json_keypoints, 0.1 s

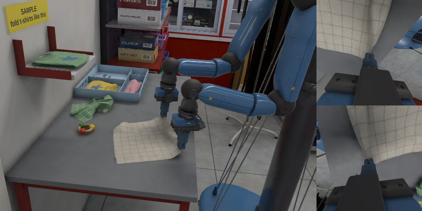R 489 20 864, 5 2 -100, 94 33 6, 2. L 406 256 864, 6 2 -100, -94 -33 -6, 2. Base. Camera 457 1141 1443, 5 -90 -43, -99 -8 7
{"right": {"points": [482.5, 17.5, 984.2, 478.3, 16.3, 863.8, 499.2, 23.6, 865.0]}, "left": {"points": [399.3, 253.7, 983.6, 395.8, 252.0, 863.2, 416.7, 259.2, 864.5]}, "base": [0.0, 0.0, 0.000]}

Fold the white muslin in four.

{"right": {"points": [482.3, 11.2, 1003.6, 486.7, 12.9, 883.3, 505.3, 19.6, 885.7]}, "left": {"points": [397.2, 246.9, 1003.5, 401.8, 247.7, 883.2, 420.4, 254.7, 885.6]}, "base": [0.1, -0.1, 0.000]}
